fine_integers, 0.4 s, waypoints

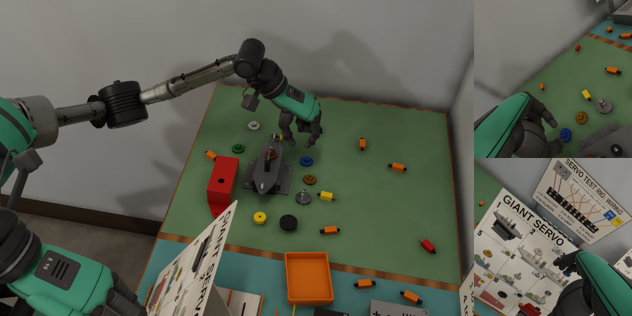R 486 -104 1053, 0 0 -100, 100 0 0, 96, tips 15 -12 123, 21 106 124, 4 106 125, -13 107 122, -28 104 102. L 677 435 873, 5 0 -100, -100 -2 -5, 8, tips 15 -31 124, 15 -63 125, 6 -43 70, -10 -41 61, -22 -40 55. Base. Camera 727 -358 1645, -16 67 -72, 98 22 -1
48613,-10396,105295,-22208,-22208,13,9600,1494,-1202,12307,2111,10563,12425,395,10632,12533,-1254,10667,12163,-2815,10435,10223,67721,43453,87340,-22165,21737,-524,778,1496,-3050,12408,1545,-6339,12509,617,-4318,6976,-966,-4109,6149,-2167,-4000,5501,0,0,0

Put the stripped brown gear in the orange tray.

48615,-10389,105280,-22212,-22211,5,9600,1492,-1200,12307,2112,10562,12425,393,10631,12533,-1256,10666,12164,-2816,10434,10224,62660,40905,90042,-22067,21866,-464,766,1519,-3103,12412,1536,-6317,12502,617,-4318,7176,-972,-4135,6432,-2067,-3900,5901,15,5,5
